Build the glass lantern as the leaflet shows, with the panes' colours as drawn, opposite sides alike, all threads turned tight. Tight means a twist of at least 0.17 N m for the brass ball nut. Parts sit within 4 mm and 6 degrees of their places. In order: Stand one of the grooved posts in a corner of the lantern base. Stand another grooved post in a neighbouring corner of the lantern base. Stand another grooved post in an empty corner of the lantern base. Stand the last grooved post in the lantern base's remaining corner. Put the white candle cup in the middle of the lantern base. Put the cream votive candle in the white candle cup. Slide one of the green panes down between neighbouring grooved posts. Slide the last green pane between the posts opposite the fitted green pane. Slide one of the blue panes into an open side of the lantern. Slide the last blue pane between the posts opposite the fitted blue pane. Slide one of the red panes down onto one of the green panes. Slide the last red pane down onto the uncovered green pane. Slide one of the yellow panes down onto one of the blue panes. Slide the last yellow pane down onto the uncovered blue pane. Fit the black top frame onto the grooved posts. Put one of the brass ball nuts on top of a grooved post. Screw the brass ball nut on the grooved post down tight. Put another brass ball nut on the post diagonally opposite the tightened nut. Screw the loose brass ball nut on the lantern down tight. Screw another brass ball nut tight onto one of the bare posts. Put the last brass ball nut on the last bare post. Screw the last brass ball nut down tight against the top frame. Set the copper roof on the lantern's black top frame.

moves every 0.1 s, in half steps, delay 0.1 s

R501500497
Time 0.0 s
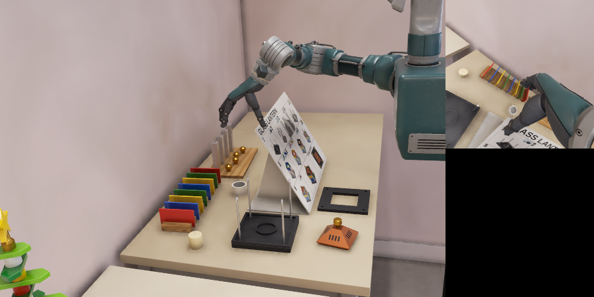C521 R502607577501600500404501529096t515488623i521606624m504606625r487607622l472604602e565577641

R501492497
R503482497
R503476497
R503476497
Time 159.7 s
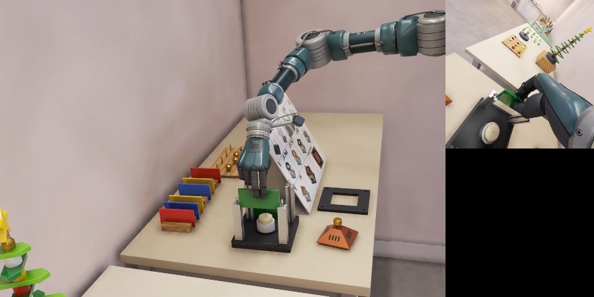C521 R510637526497600494474494404002t515538624i524555625m507555625r490542556l478541551e562564615

hold
hold
R503510499
R503522499
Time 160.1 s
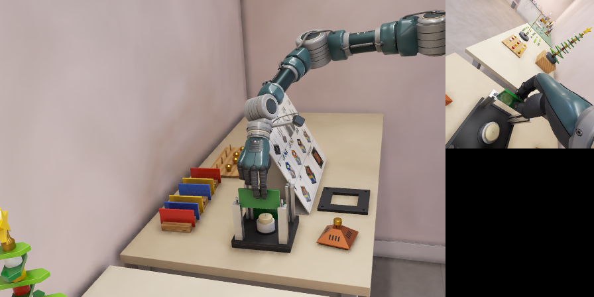C521 R510638526497600494474494404002t515538624i524555625m507555625r490542556l478541551e562564615

R503536499
R504544497
R504554497
R503558499
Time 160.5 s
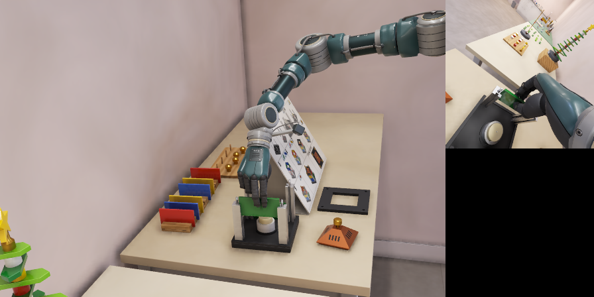C521 R510646526497600494474494404002t515538624i524555625m506555625r490542556l478541551e562569612

R503560499
R504556497
R504542497
R504528497
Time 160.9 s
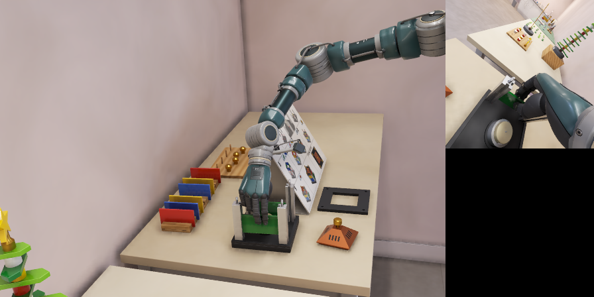C521 R510659526498600494474494404002t515538624i524555625m506554625r490542556l478541551e562576609

R503518499e498508490
R503512499
R501504498
hold
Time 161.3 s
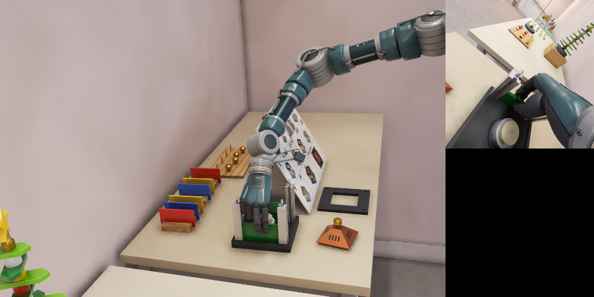C521 R510663526497600494474494404002t515538624i524555625m506554625r490542556l478541551e562577608

hold
R504500497t500505498i500498499m500498499r500501500
Rt501500500i500500501m500499500r500500499
Rt500499500i500501500m500501500r500499500
Rt500499500i500502500m500502500r500499500
R504500500t500499500i500503500m500503500
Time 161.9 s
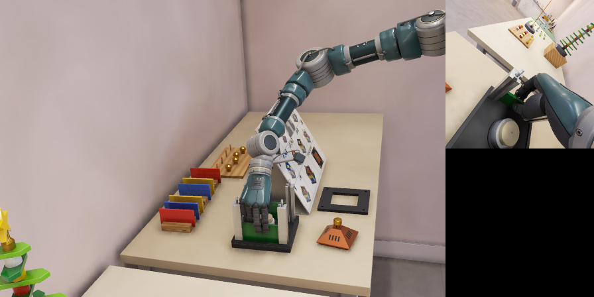C521 R510663526497600494474494404005t515535624i524555625m507555625r490541556l478541551e562577607

Rt500498500i500504500m500504500r500501500
Rt500493500i500507500m500508500r500499502l500500502
Rt500494500r500499506l500499503
Rt500497500i500504500r500499505
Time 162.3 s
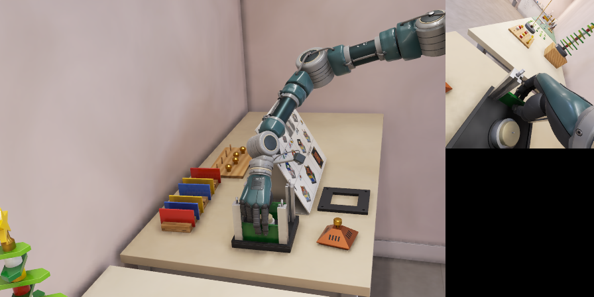C521 R510664526497600494474494404018t515530624i524562625m507563625r490540559l478541553e562577608

Rl501498505
Rr500501504
Rr500500504l500500503
Rr500500502l500500502
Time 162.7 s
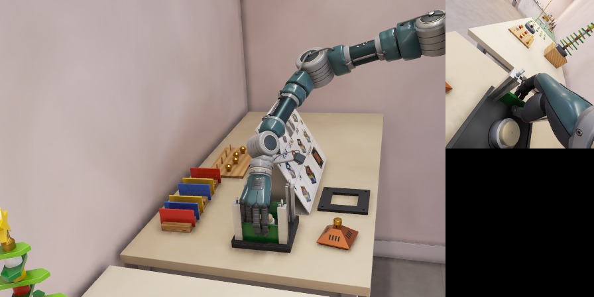C521 R510664526497600494474494404020t515529624i524564625m507564625r490540564l479539558e562577608

Rr500500502
hold
R503488499t500502500i500499500m500499500
R503470499t500506498i500497499m500497499r500500499l501500499
R504448500t500501500i500499500m500499500r500499500l501500500
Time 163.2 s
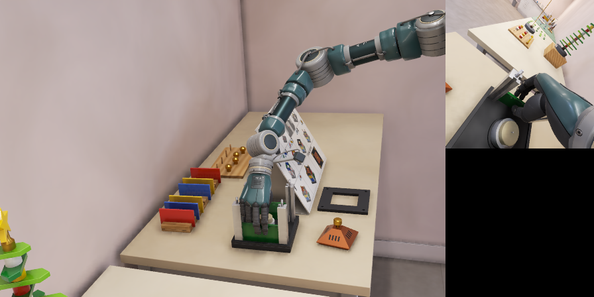C521 R510662526497600494474494404018t515530624i524563625m507564625r490540566l478539559e562577608

R505434498t500504499i500498499m500498499r500500499
R503426499t500507498i499497499m499497499r500500497l500500498
R504424500t500499501i500500501m500499501r500500501l500500501
R504424500t500499501i500501501m500500501r500500501l500500501e501464516
